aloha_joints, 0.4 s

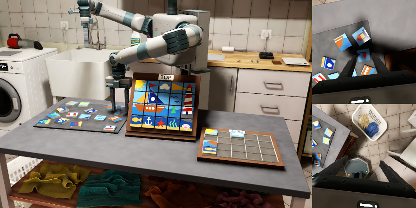R joints 115 53 -94 115 -69 98 -96, 508 -279 301, 0 0 -100, -35 -94 0, 128. L joints 98 47 -114 116 86 -71 -66, 531 249 43, 0 1 -100, -70 71 1, 60. Torso joints 670. Base. Camera 1128 1608 610, -48 -81 -35, -86 51 0
[1.709, 0.819, -1.997, 2.033, 1.508, -1.244, -1.159, 0.47, 2.013, 0.926, -1.647, 2.014, -1.210, 1.705, -1.676, 1.00, 0.670, 0.000, 0.000, 0.000]

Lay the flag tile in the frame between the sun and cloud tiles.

[1.677, 0.813, -2.004, 2.022, 1.477, -1.224, -1.153, 0.47, 2.013, 0.926, -1.647, 2.015, -1.210, 1.705, -1.676, 1.00, 0.670, 0.000, 0.000, 0.000]
